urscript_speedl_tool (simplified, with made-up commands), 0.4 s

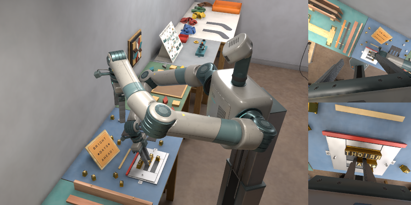R 0 1321 1276, 36 92 -12, 31 0 95, 25. L -132 815 1095, 0 100 0, -26 0 96, 128. Base. Camera 1359, 2 57 82, 100 -3 0

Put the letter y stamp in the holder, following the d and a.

right: speedl(in_tool([-0.018, 0.000, -0.046, 0.00, 0.00, 0.00]), a=5)
right: rq_move(205)
left: speedl(in_tool([0.000, 0.000, 0.000, 0.00, 0.00, 0.00]), a=5)
left: rq_move(0)
set_base([0.000, 0.000, 0.000])
